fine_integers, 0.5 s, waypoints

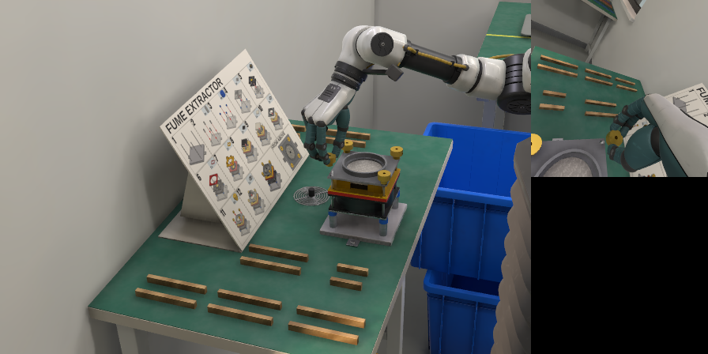R 453 -313 179, 2 7 -100, 70 71 6, 16, tips 15 30 124, 24 61 126, 6 60 124, -10 43 56, -22 42 51. Base. Camera 374 991 893, 14 -85 -50, -99 -12 -6
45310,-31273,17854,-11895,-28946,-1063,1613,1454,2953,12413,2444,6084,12568,584,6049,12442,-1003,4268,5582,-2177,4185,5081,0,0,0

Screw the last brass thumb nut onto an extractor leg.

44743,-30914,17500,-11766,-28946,-1236,157,1638,4592,11910,2212,4964,12189,558,5552,12227,-1015,4290,5550,-2106,4101,5146,4,-8,3
